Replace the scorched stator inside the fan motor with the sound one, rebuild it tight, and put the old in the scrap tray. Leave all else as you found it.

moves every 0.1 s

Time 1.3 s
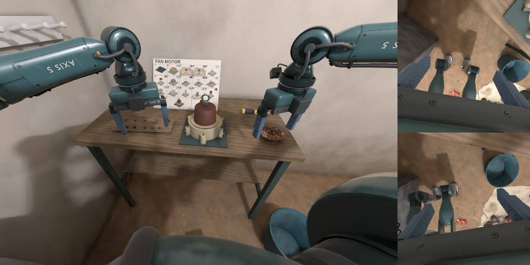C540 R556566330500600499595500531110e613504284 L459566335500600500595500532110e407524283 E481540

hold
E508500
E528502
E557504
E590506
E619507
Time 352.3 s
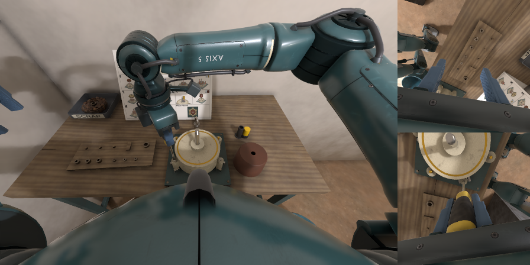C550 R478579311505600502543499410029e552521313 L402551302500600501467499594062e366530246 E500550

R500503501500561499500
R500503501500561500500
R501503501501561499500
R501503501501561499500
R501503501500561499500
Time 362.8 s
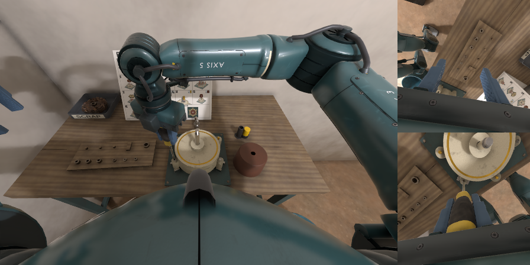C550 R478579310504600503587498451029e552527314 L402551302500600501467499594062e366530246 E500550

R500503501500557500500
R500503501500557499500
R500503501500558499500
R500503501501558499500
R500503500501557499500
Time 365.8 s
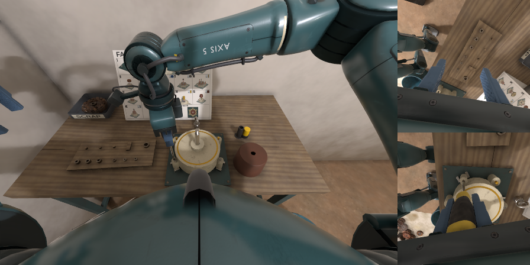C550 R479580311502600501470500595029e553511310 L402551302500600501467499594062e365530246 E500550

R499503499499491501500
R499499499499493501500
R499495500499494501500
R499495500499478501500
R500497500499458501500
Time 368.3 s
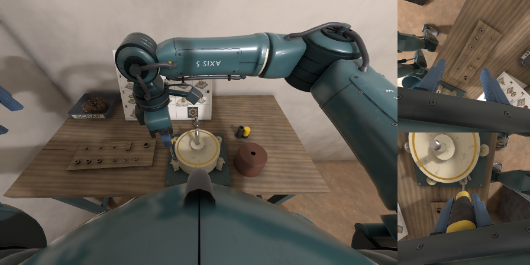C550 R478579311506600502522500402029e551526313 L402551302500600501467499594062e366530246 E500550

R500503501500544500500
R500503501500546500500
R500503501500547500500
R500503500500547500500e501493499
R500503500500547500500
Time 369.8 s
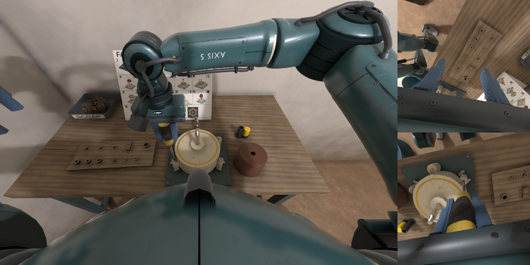C550 R478580311503600498400503493029e553520312 L402551302500600501467499594062e366530246 E500550

R500503499500546500500
R500503499499530501500
R500503500499514501500
hold
R499503499
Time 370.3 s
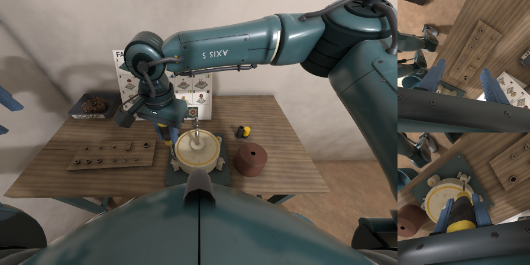C550 R479580311502600499406503533029e553518312 L402551302500600501467499594062e366530246 E500550

R499503499499502500500
R499503499499497500500
R499503500499492501500
R500501499499493501500
R500498499
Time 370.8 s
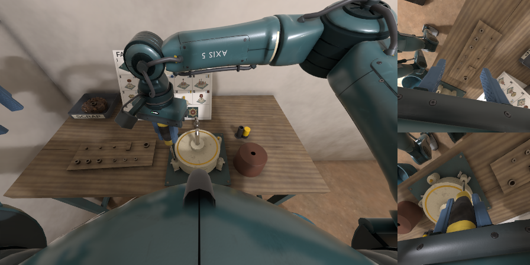C550 R478580311503600499404503526029e553518312 L402551302500600501467499594062e366530246 E500550

R499496499
R499494499
R500496500
hold
hold
hold
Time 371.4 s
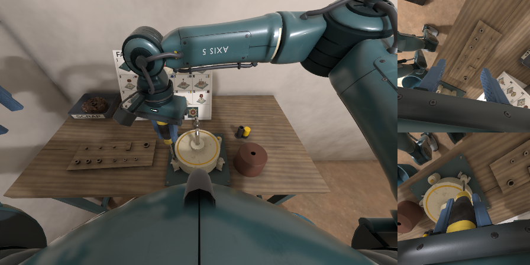C550 R478578311502600498404503526029e553518312 L402551302500600501467499594062e366530246 E500550

R500487500
R500475501500498500500
R502472504501489500500
R504479507501479500500
R506488509501470501500
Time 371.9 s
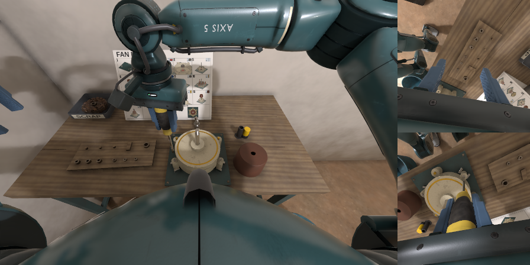C550 R479568313503600499401503511029e554514311 L402551302500600501467499594062e366530246 E500550

R506495510500464501500
R506499510501462501500
R506500510501462501500
R506500510501462501500
R506500511501461501500
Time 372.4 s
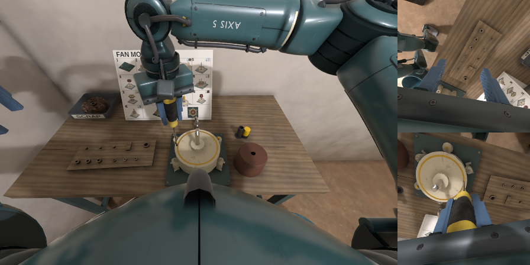C550 R482567318502600500415501447029e557517312 L402551302500600501467499594062e366530246 E500550

R506500511501461501500
R506500511501462501500
R506500511501462500500
R506500511500461500500
R506500511500461500500
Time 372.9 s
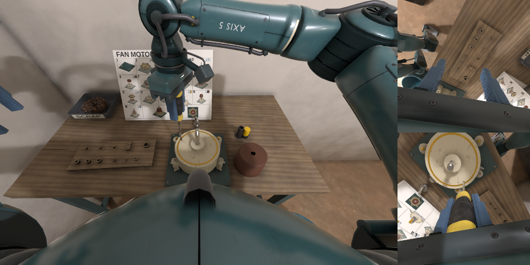C550 R485567323502600500469500405029e560521313 L402551302500600501467499594062e366530246 E500550

R506500511500462501500
R506500510501462500500
R507500510501461500500
R507500511501461500500
R506500511500462500500
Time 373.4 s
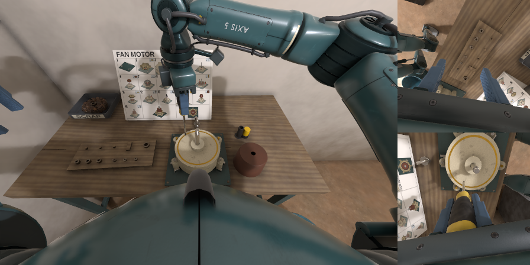C550 R489567329502600500537500407029e562524313 L402551302500600501467499594062e366530246 E500550

R506500511500462500500
R506500511501461500500
R507500511501461500500
R506500510501462500500
R506500511501462499500
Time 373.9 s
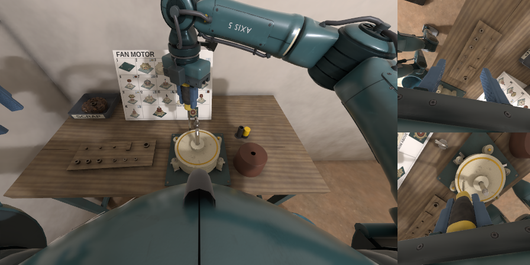C550 R492567335502600500588499452029e563525313 L402551302500600501467499594062e366530246 E500550

R506500511501461499500
R506500511501461499500
R507500511501462500500
R507500511501462500500
R506500511501461500500
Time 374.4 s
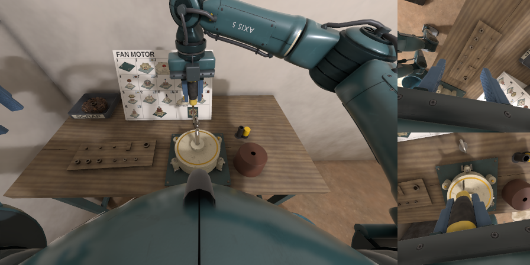C550 R495567340502600502599498513029e564527313 L402551302500600501467499594062e366530246 E500550

R505501510501461499500
R504505508502463499500
R504516507502471500500
R504525507501481500500
R503520504500491500500
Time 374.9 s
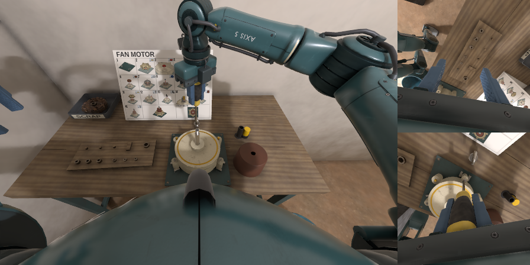C550 R497573345501600504572496569029e566530314 L402551302500600501467499594062e366530246 E500550

R501508502500497500500
hold
hold
R500502498499500499500
R500505497498500499500
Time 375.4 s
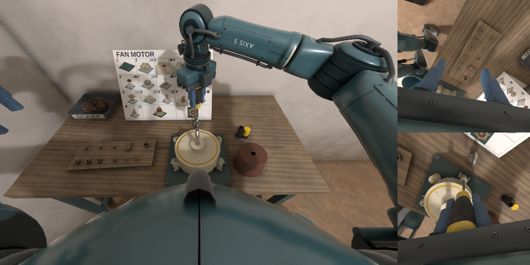C550 R498575345501600504570496571029e566531314 L402551302500600501467499594062e366530246 E500550

R500506498
R500505499
R501505500
R501504500500503500500
R500504500500522500500
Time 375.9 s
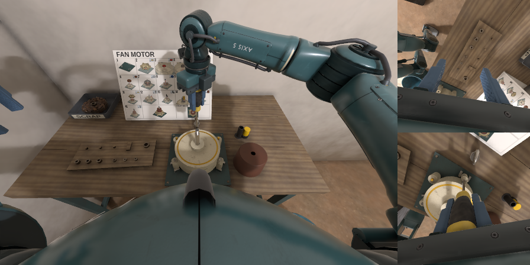C550 R498578345502600502571497570029e566533314 L402551302500600501467499594062e366530246 E500550

R499504500500544500500
R499504499500555500500
R499505499500557500500
R499505499500557500500
R499505500499557500500
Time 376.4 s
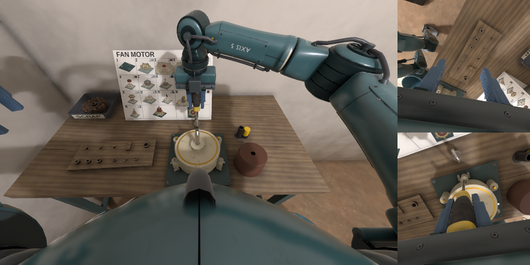C550 R497578345504600504599497487029e565532314 L402551302500600501467499594062e366530246 E500550

R499505500499557501500
R499505500499558501500
R499505500499558501500
R499505500499557501500
R499505500499557501500
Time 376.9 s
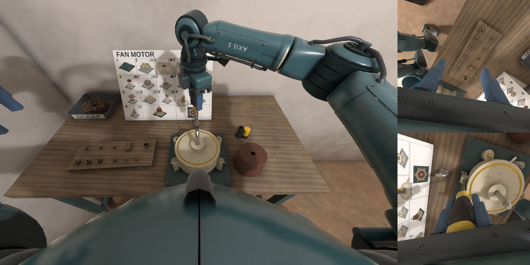C550 R497578345505600502541500409029e564532314 L402551302500600501467499594062e366530246 E500550

R499505500500557501500
R499505500500557501500
R500505501500558502500
R500505501500558502500
R500505501500558502500
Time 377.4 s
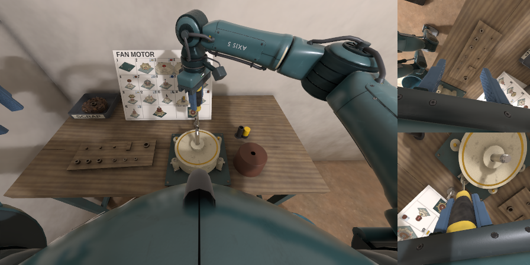C550 R497578346506600500452503412029e563532314 L402551302500600501467499594062e366530246 E500550

R500505501500557501500
R500505501501557501500
R500505501501557501500
R501505501501558501500
R501505501501558501500
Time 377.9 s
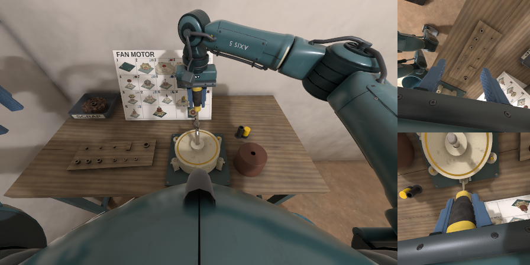C550 R498578346504600499400504495029e564532314 L402551302500600501467499594062e366530246 E500550

R501505501502557501500
R501505500502557500500
R502505501501558500500
R502505501501558500500
R502505500501554500500
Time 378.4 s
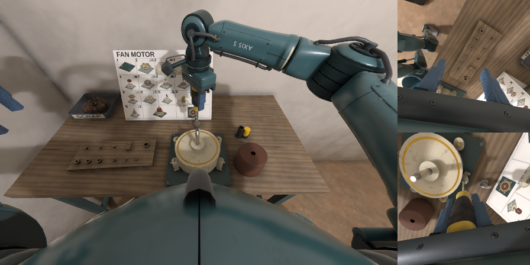C550 R498578345501600499452501588029e566532314 L402551302500600501467499594062e366530246 E500550

R502505500501535499500
hold
hold
hold
R501500502
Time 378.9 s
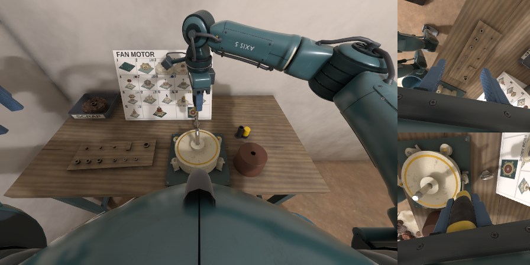C550 R498578345501600500481500598029e567532314 L402551302500600501467499594062e366530246 E500550

R500496502500497499500
R498495502500477499500
R498496501500454500500
R499499501500442500500
R500500501500440500500
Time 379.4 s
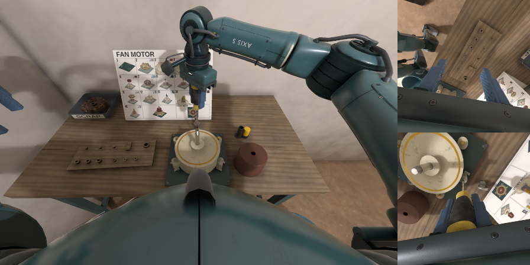C550 R498576346502600499425502566029e565531314 L402551302500600501467499594062e366530246 E500550

R499500501500440500500
R498500501500440500500
R498500500499440500500
R498500500499440500500
R498500499499440500500
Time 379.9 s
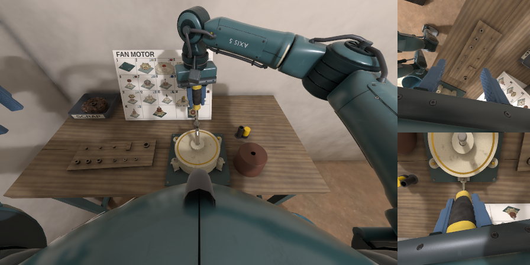C550 R497576346504600499403503476029e564531314 L402551302500600501467499594062e366530246 E500550

R499500499500440500500
R499500499500440500500
R499500499500440500500
R499500498499440500500
R500500498499440500500
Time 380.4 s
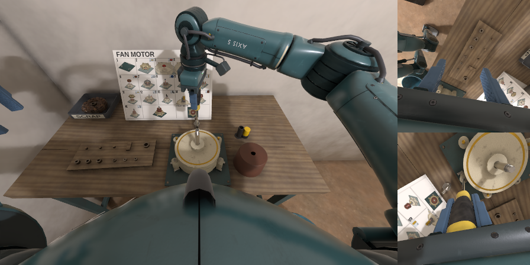C550 R497577345505600500486501401029e563531314 L402551302500600501467499594062e366530246 E500550

R500500499499440500500
R500500499500440500500
R500500499500440500500
R501500499500440500500
R501500499499440500500
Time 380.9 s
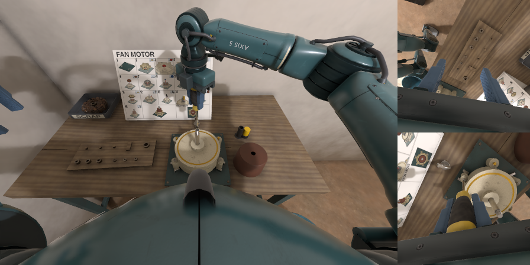C550 R497577345504600502581498442029e564532314 L402551302500600501467499594062e366530246 E500550

R501500499499440499500
R501499499500440499500
R502500499500444500500
R501501500499464500500
R500504500499486500500
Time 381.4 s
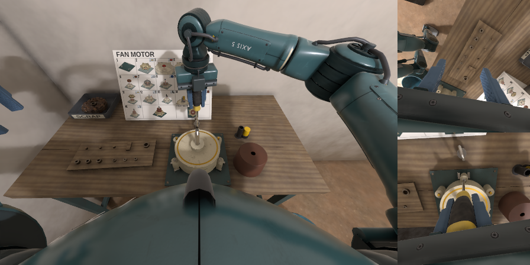C550 R497577344503600502598497521029e566532314 L402551302500600501467499594062e365530246 E500550

R500505500
R500505500501504500500
R500504500501524500500
R499504501500546500500
R499504501500558500500
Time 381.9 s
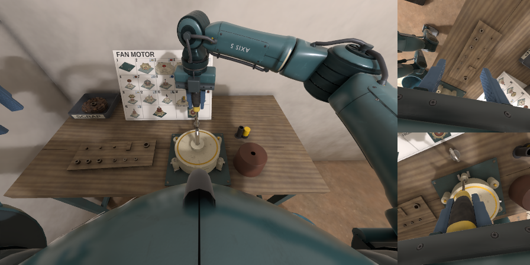C550 R497578345503600502600497492029e565533314 L402551302500600501467499594062e366530246 E500550

R499504501500561500500
R499504501500561500500
R499504501500561500500
R500504501500561500500
R500504501500561500500
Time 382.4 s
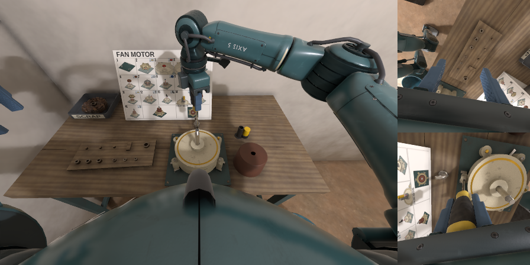C550 R497578345505600502540500408029e564532314 L402551302500600501467499594062e366530246 E500550

R500504501500561500500
R500504500500561500500
R500504500500561501500
R500504501500561501500
R500504501500561501500
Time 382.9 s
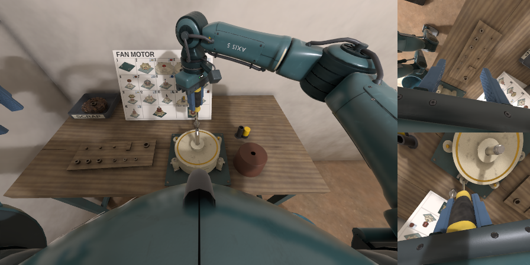C550 R497578346505600500438503422029e563532314 L402551302500600501467499594062e366530246 E500550

R501501501500561500500
R502501500501561500500
R502500500501561501500
R502500500501560500500
R501500500500560500500
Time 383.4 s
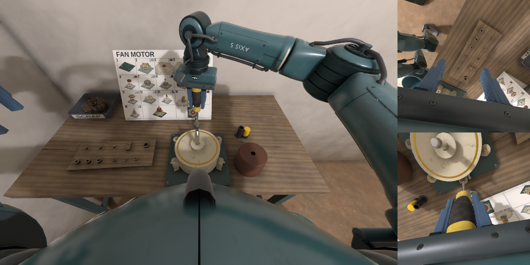C550 R498578346503600499405503530029e565532314 L402551302500600501467499594062e365530246 E500550

R501500499500560500500
R501500499501560500500
R500500499501560500500
R500500499500556501500
R500500499500536501500
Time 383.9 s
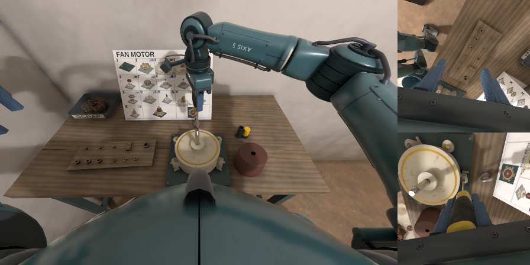C550 R498579345503600500469501595029e566532314 L402551302500600501467499594062e366530246 E500550

R500500500500514501500
hold
hold
R499497500
R499494500501496500500
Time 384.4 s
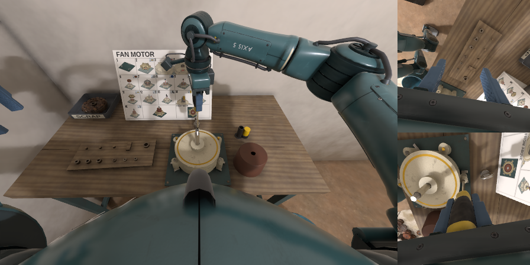C550 R498578345502600500481500598029e566532314 L402551302500600501467499594062e366530246 E500550

R499495501500476500500
R500498501500454500500
R500500501499443500500
R499500501499441500500
R498500501499440500500
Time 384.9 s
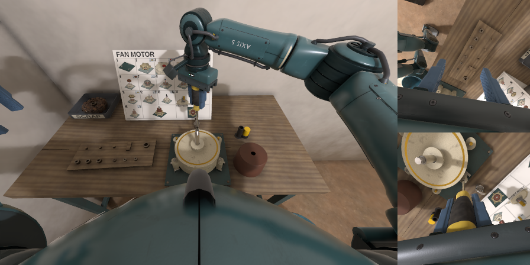C550 R498577346503600499413503550029e565532314 L402551302500600501467499594062e366530246 E500550

R498500501500440500500
R499500500500440500500
R499500500500440500500
R498500500500440500500
R498500499499440500500
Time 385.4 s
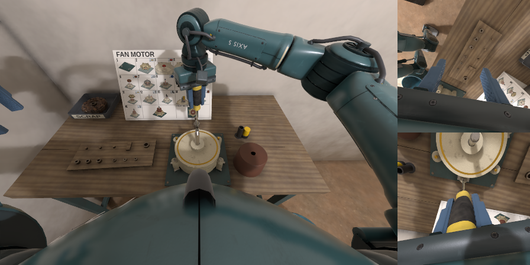C550 R497577346504600500416503447029e564532314 L402551302500600501467499594062e366530246 E500550

R499499498499440500500
R499499499499440500500
R500500499500439500500
R500500499500439500500
R500500498500440500500
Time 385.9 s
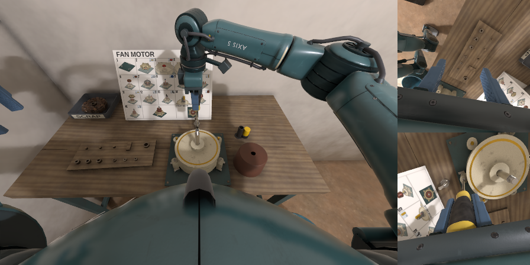C550 R497577345505600501498501400029e563532314 L402551302500600501467499594062e366530246 E500550

R500500498499441500500
R500500498499440500500
R501500499499440500500
R501499499500440500500
R501499499500440500500
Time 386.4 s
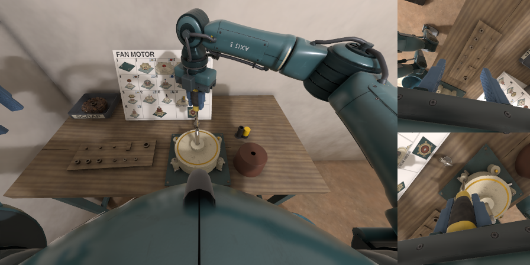C550 R497577345504600502587498450029e565532314 L402551302500600501467499594062e366530246 E500550

R501500499500440499500
R501501500499444499500
R501502500499464500500
R501503500500486500500
R500504500500497500500
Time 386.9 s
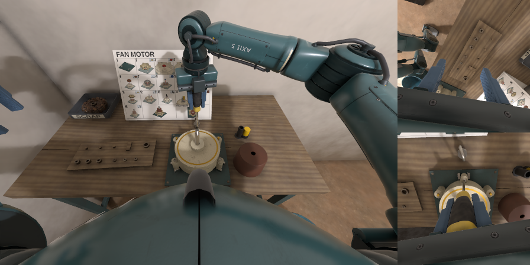C550 R498578344503600502597496524029e566533314 L402551302500600501467499594062e366530246 E500550

R500505500500503500500
R499504500500524500500
R498502500501546501500
R498502501501558501500
R498502501501561501500
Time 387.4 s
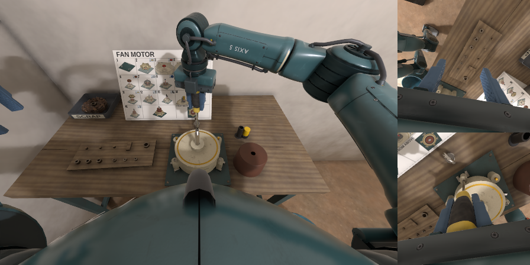C550 R497579345504600502592497461029e565533314 L402551302500600501467499594062e366530246 E500550

R498502501501561501500
R498502502501561501500
R499502502501561501500
R499502502501561500500
R499502502501561500500
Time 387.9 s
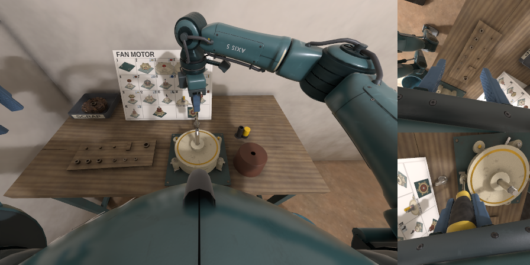C550 R497579345506600501508500400029e563533314 L402551302500600501467499594062e366530246 E500550

R500502502501561501500
R501502502501561501500
R501502502501561501500
R501502501501561500500
R501502501501561500500
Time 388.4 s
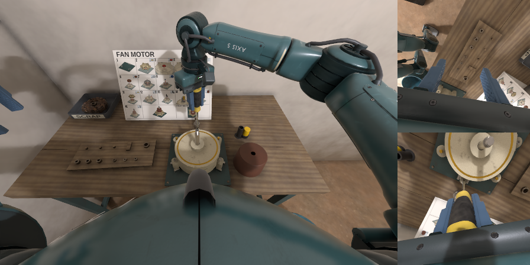C550 R497579346505600499416504446029e563533314 L402551302500600501467499594062e366530246 E500550

R501502501501561500500
R502502501501561501500
R502502500501561501500
R501502500501561501500
R501502500500561500500
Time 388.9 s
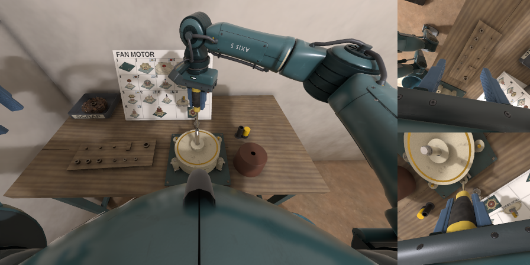C550 R498579346503600499413503549029e565533314 L402551302500600501467499594062e365530246 E500550

R501502500500561500500
R501502499501561500500e503506500
R500502499501557500500
R500502500501537501500
R500502500500515501500
